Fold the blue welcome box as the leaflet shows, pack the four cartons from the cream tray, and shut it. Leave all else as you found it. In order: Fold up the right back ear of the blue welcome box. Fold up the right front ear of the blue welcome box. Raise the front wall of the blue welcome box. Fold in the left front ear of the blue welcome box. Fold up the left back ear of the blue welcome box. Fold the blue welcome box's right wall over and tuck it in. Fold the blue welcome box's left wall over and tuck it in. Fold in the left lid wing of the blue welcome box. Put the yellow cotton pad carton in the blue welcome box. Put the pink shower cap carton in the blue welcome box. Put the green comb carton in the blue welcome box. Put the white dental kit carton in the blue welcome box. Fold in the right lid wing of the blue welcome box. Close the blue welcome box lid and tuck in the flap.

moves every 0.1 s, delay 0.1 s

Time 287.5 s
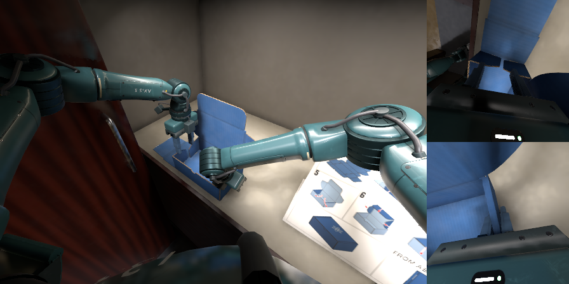C542 R516625336534587536576497435012e563543302 L472609364499600492559506581056e419531322 E512542

hold
hold
R507516502502501494490
R507513502501502493500
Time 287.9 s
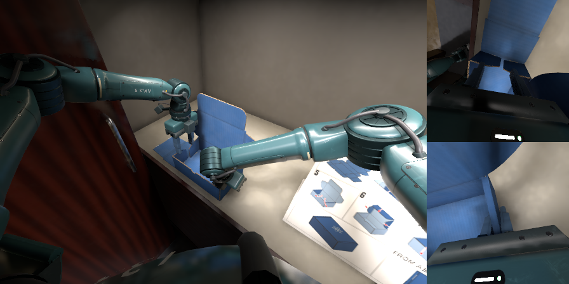C542 R516625335533587536576497435012e564543302 L472609364499600492559507581056e419531322 E512542

R506509502
R506505502
R506501502501502492500
R506498502500503492500
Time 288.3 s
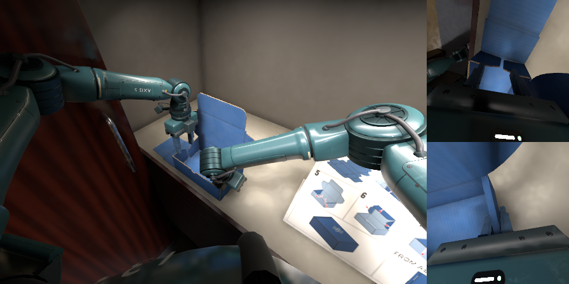C542 R516624335534587535576497435012e564543301 L472609364500600492559507581055e419530321 E512542

R506498502
hold
hold
R506505502501502493506
R507508502
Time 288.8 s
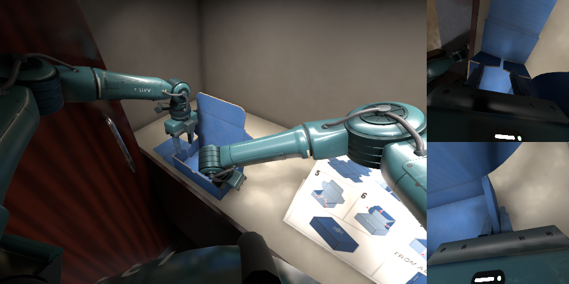C542 R516624335535587535576496435011e563543301 L472609364500600492559507581055e419530321 E512542

R507511502501503493500
R506512502501503494506
R507516502
R507519502
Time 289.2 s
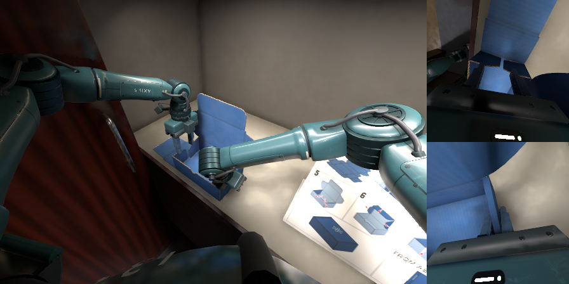C542 R516624335535587535576496435013e563543302 L472609364500600492559507581055e419531322 E512542

hold
hold
hold
R507520502500503494509
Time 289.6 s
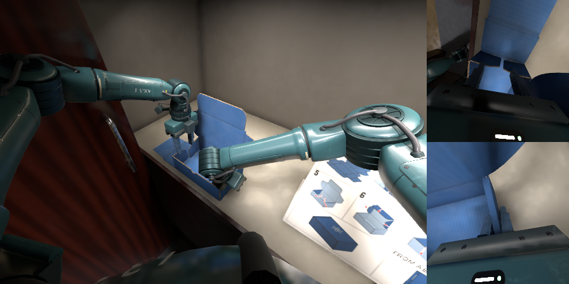C542 R516625336535587536576496435013e563543302 L472609364499600492559507581056e419531322 E512542

R507521502
R507521502
hold
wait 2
R506517503502502495490
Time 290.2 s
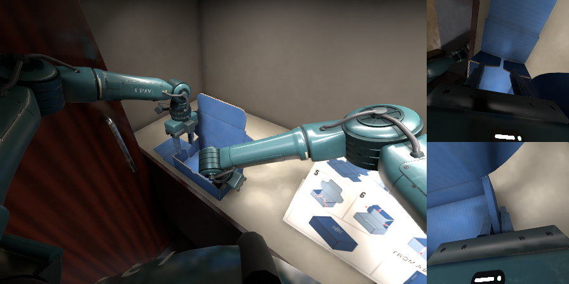C542 R516625336535587535576496435013e563543302 L472609364499600492559506581056e419531322 E512542

R505513504
R504509504503501496500
R503506505503500496494
R502502506503499496500
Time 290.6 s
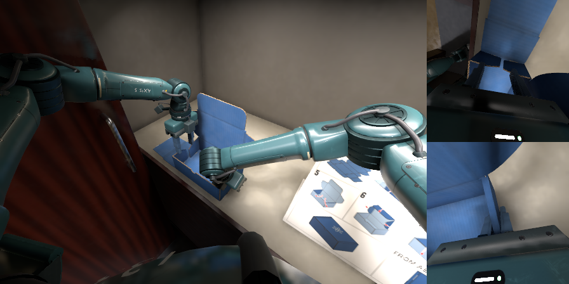C542 R516624335533587536576498435011e564543302 L472609364500600492559507581055e419531321 E512542

R502499506503499497500
R502498506
R501499505502500496500
hold
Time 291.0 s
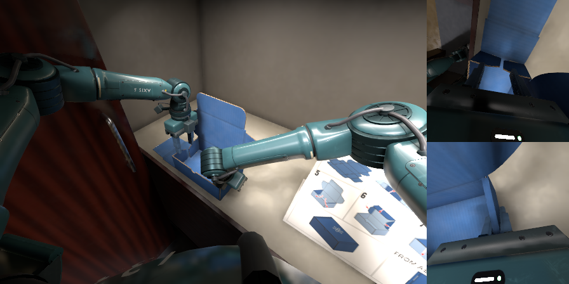C542 R516624335533586538577499436010e564542302 L472609364499600492558507581055e419531321 E512542

hold
R502505504502500496506
R502508503
R503510503
R503514502
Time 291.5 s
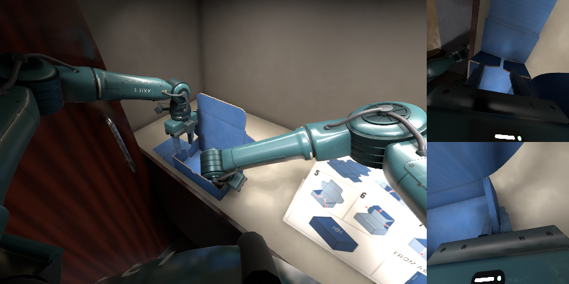C542 R516624336533586539577500436010e564542302 L472609364500600492559507581055e419531321 E512542

R503517502
R504520502
hold
R504520502
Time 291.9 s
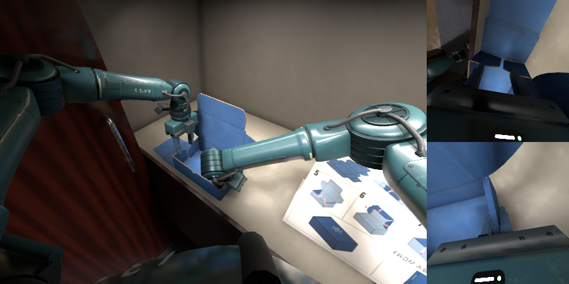C542 R516624336532586539577500436010e564543302 L472609364500600492559506581056e419531322 E512542

hold
hold
R505521502501501496509
R505522502
hold
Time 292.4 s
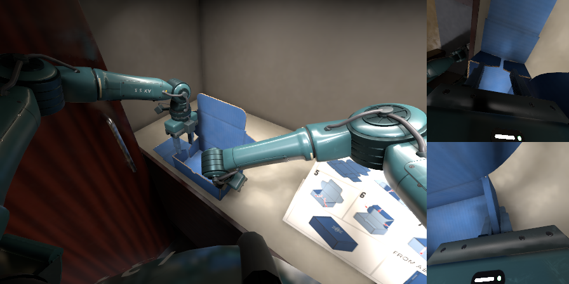C542 R516625336531587538577500436011e565543302 L472609364499600492559506581056e419531322 E512542

hold
hold
R506520502502501493490
hold
R506520502502502493500
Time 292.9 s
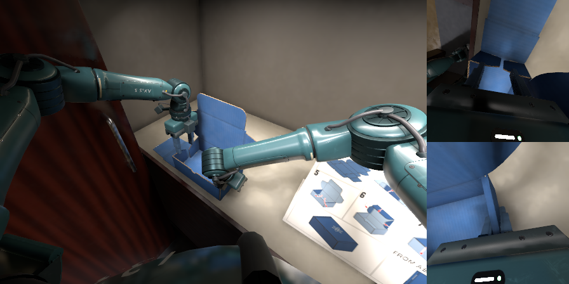C542 R516625336531587538577500436010e565543302 L472609364499600492559507581056e419531322 E512542

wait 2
R506516502
R506512502501502492500
R506508502
R506504502500503492500
R506500502500503491500
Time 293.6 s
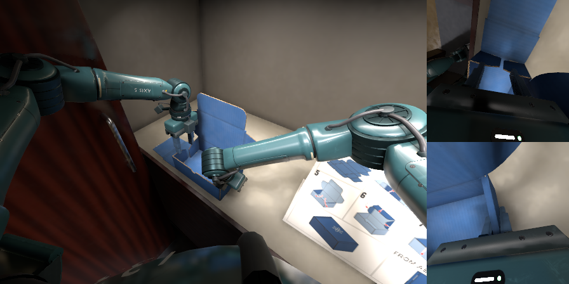C542 R516625335531587537577500436009e565543302 L472609364500600492559507581055e419531321 E512542

R506497502500504491500
R506498502
R506500502
hold
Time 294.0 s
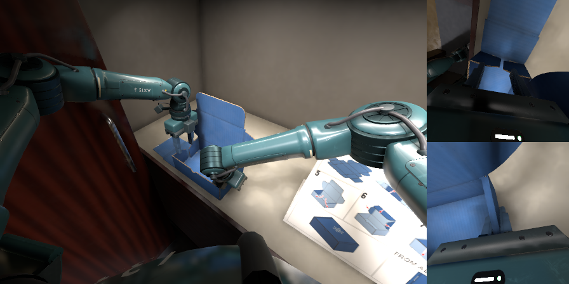C542 R516623335533587536577497436010e564542301 L472609364500600492559507580055e419530321 E512542

hold
hold
R505504504503501495512
R504505505504500498500
R502502503499500501500
